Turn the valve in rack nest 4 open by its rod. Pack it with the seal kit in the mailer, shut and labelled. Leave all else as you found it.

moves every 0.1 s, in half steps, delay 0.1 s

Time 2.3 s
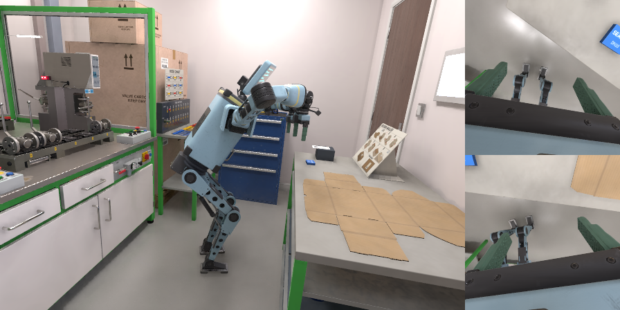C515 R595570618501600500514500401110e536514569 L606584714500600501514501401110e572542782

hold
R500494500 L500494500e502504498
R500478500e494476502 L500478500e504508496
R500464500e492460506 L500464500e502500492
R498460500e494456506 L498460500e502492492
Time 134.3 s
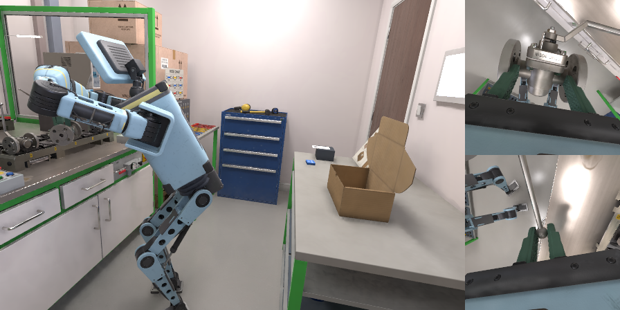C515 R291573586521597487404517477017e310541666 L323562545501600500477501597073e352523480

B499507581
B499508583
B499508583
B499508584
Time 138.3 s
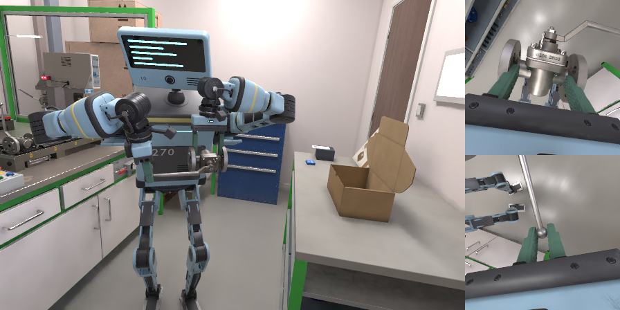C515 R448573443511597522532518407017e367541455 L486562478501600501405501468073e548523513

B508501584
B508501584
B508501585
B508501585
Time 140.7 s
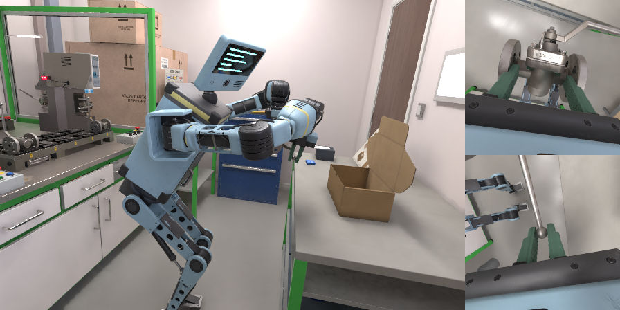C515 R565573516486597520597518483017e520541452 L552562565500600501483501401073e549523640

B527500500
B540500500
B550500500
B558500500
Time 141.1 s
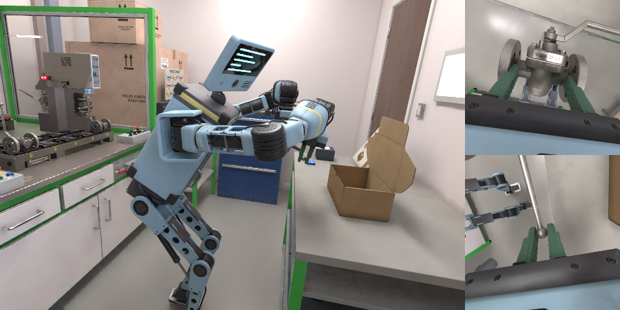C515 R578573513486597520597518483017e530541450 L565562563500600501483501401073e559523638

B561500500
B562500500
B559500500
B552500500
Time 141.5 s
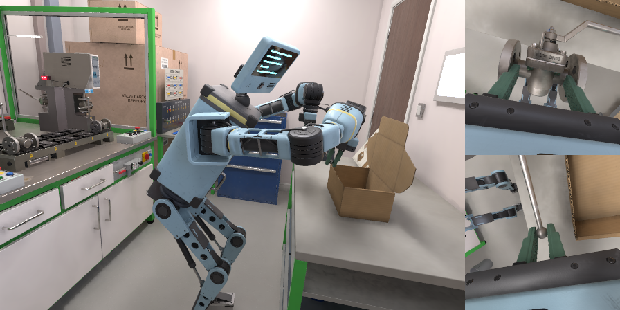C515 R604573509486597520597518483017e555541446 L591562559500600501483501401073e584523634

B541500500
B530500500
B517500500
hold
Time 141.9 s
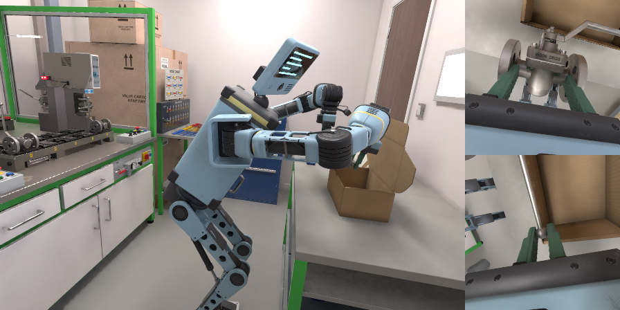C515 R621573506486597520597518483017e574541443 L608562556499600501483501401073e603523631

hold
hold
hold
hold
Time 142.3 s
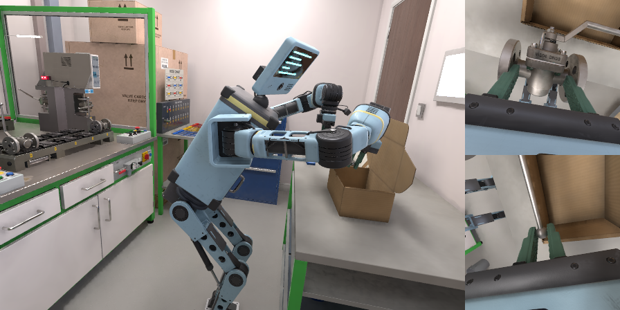C515 R620573506486597520597518483017e575541443 L607562556500600501483501401073e604523631

hold
hold
hold
R498498500500500500500 L498498500500500500500
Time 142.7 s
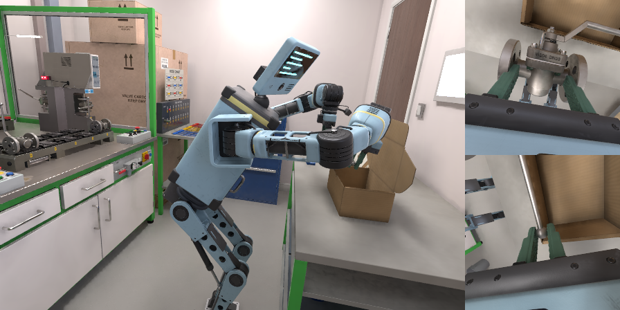C515 R621573506486597520597518483017e576542443 L608562556500600501483501401073e605523631

hold
hold
R498494502500500500513
L496488500
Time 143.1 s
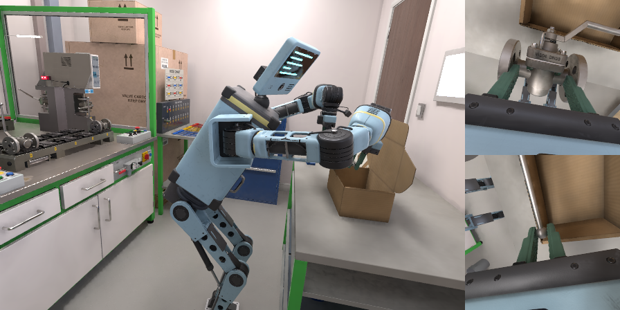C515 R621573506486597520597518483017e576542443 L608563556500600500483500401073e605524632

hold
hold
R498496500
R498486498
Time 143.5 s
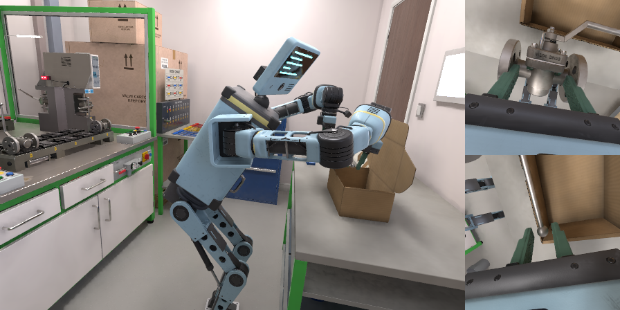C515 R621573506486597520597518483030e576541443 L608564556499600501483501401073e605524631

R500472494500502498500
R498460486500508498500
R490452478500518496507 L498484500
R475454470500534492500
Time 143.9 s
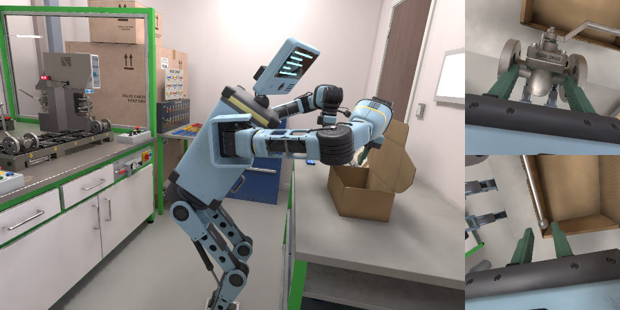C515 R621566504487597520596517479030e575539443 L608564556499600501483501401073e605524631

R463462465500548490513
R457466463500554490500e443480443
R455468461498556490513
R455466459498558490500
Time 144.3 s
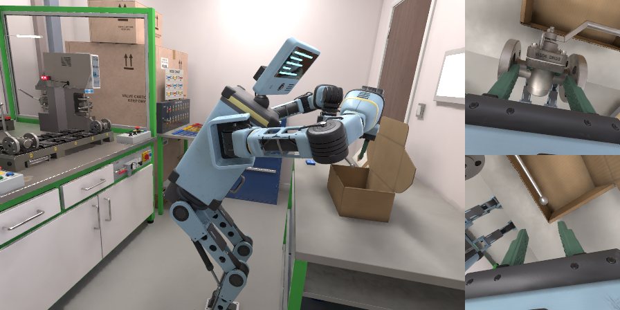C515 R614558496502598522584510446056e566535432 L608564556499600501483501401073e605524631

R455466459498558488513
R455468457498558488500
R455468457500558490512
R455468459500556490500e446480473
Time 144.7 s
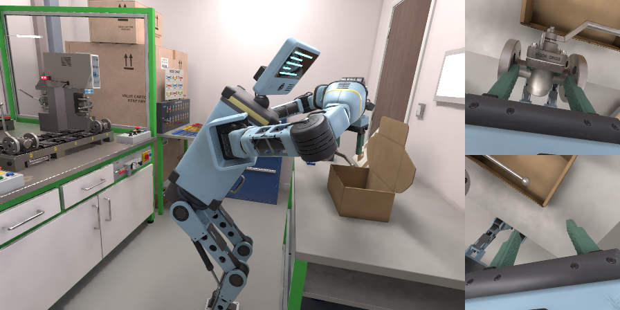C515 R604551487520597515553503415082e553531423 L608564556499600501483501401073e605524631

R459470461498552490513e452480479
R467478469498540494500e462484485
R478486480500526496500e478492492
R488492490500512498500
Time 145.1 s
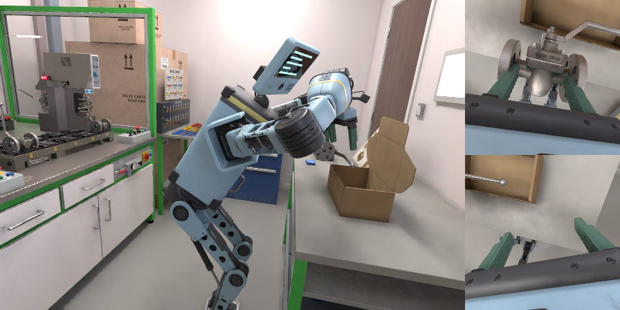C515 R597546479530595506522500402100e543528418 L608564556499600501483501401073e605524631

hold
hold
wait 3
R496498502
hold
